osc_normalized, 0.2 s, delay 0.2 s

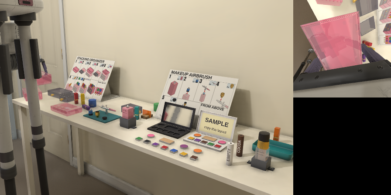R 658 22 1008, 18 -19 -96, 65 -71 26, 108. Base. Camera -1144 -666 1364, 96 0 -27, 0 -100 1

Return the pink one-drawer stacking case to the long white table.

[0.000, 0.000, 0.000, 0.000, 0.000, 0.000, -0.78, -0.047, -0.140, 0.026]
